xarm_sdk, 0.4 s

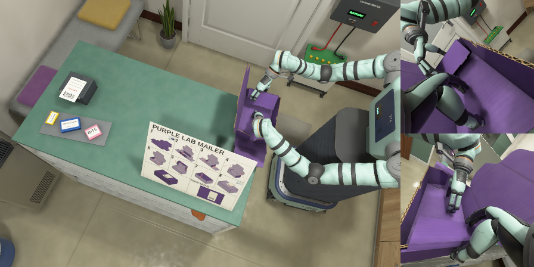R 562 -83 941, -6 13 -99, 64 77 6, 59, tips 11 3 104, 18 73 105, 4 77 105. L 557 45 894, 11 -1 -99, -4 100 -1, 61, tips 12 -2 104, 17 -76 105, 3 -75 105. Base. Camera 771 665 2101, 2 -38 -92, -97 -23 8
right.set_servo_cartesian([562.3, -82.8, 940.6, 176.4, -7.5, 140.7])
right.set_gripper_position(626)
right.move_thumb(11.3, 2.7, 104.1)
right.move_index(17.5, 72.9, 105.0)
right.move_middle(3.9, 76.5, 104.8)
left.set_servo_cartesian([556.9, 45.3, 894.4, -179.2, 6.1, -177.8])
left.set_gripper_position(645)
left.move_thumb(12.0, -1.5, 103.9)
left.move_index(17.3, -75.7, 105.0)
left.move_middle(3.3, -75.0, 105.5)
base.move(0.0, 0.0, 0.0)

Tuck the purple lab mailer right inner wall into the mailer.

right.set_servo_cartesian([564.4, -80.0, 940.1, 176.4, -7.6, 140.6])
right.set_gripper_position(597)
right.move_thumb(12.3, 5.9, 104.6)
right.move_index(17.5, 72.7, 105.1)
right.move_middle(3.5, 75.8, 104.9)
left.set_servo_cartesian([557.5, 46.0, 881.9, -178.9, 5.8, -177.9])
left.set_gripper_position(616)
left.move_thumb(13.0, -3.6, 104.9)
left.move_index(18.2, -74.5, 105.3)
left.move_middle(3.3, -74.9, 105.5)
